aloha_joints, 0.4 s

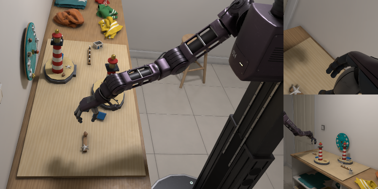R joints 40 -1 -31 49 1 -51 30, 623 -35 178, 0 -1 -100, 100 1 0, 34, tips 13 17 104, 20 63 105, 5 63 105, -8 34 56, -18 33 50. Torso joints 919. Base. Camera 669 784 1032, -22 -74 -64, -98 14 17
[0.690, -0.018, -0.539, 0.852, 0.011, -0.898, 0.517, 0.42, 0.013, 0.017, 0.104, 0.020, 0.063, 0.105, 0.005, 0.063, 0.105, -0.008, 0.034, 0.056, -0.018, 0.033, 0.050, 0.919, 0.000, 0.000, 0.000]

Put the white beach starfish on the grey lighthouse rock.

[0.691, -0.019, -0.536, 0.847, 0.010, -0.895, 0.514, 0.42, 0.013, 0.016, 0.104, 0.020, 0.063, 0.105, 0.005, 0.063, 0.106, -0.008, 0.034, 0.056, -0.018, 0.033, 0.050, 0.903, 0.000, 0.000, 0.000]
